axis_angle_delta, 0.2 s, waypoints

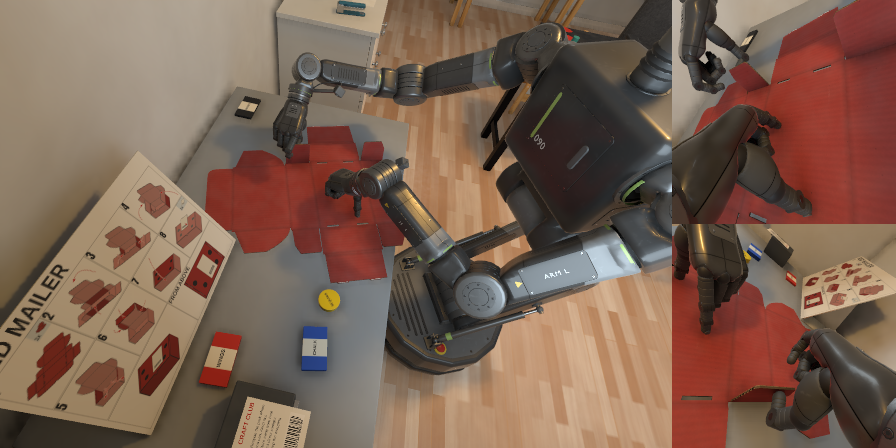R 570 -297 818, 9 17 -98, 44 88 19, 25, tips 17 19 106, 16 75 107, 6 43 74, -10 41 66, -21 39 60. L 449 -155 773, 1 -1 -100, -48 88 -1, 72, tips 15 14 122, 15 -104 124, 6 -43 75, -10 -40 66, -22 -39 60. Base. Camera 651 392 1503, -19 -53 -83, -98 19 10

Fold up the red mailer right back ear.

right position: 0.1 4.2 -1.0; rotation: -0.34 0.94 0.00 0.7; gripper: 2.5; thumb: 0.1 0.0 0.0; index: 0.0 0.0 0.0; middle: 0.0 0.0 0.0; ring: 0.0 0.0 0.0; little: 0.0 0.0 0.0
left position: -0.2 0.3 -1.2; rotation: 0.74 0.55 0.37 0.9; gripper: 5.7; thumb: 0.4 -1.2 0.3; index: 0.0 1.2 0.2; middle: 0.0 0.0 0.0; ring: 0.0 0.0 0.0; little: 0.0 0.0 0.0
base: 0.0 0.0 0.0
